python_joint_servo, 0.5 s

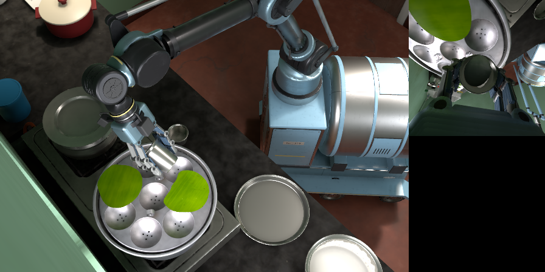R joints -47 31 77 25 96 -104, 697 627 332, -39 20 -90, -45 -89 0, 58. Camera 533 1147 1317, 5 -51 -86, -100 -6 -2
arm.servo_j([-0.825, 0.536, 1.340, 0.428, 1.679, -1.824])
arm.gripper.move(0.058)

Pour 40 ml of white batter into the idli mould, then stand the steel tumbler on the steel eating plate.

arm.servo_j([-0.814, 0.539, 1.347, 0.458, 1.690, -1.831])
arm.gripper.move(0.020)
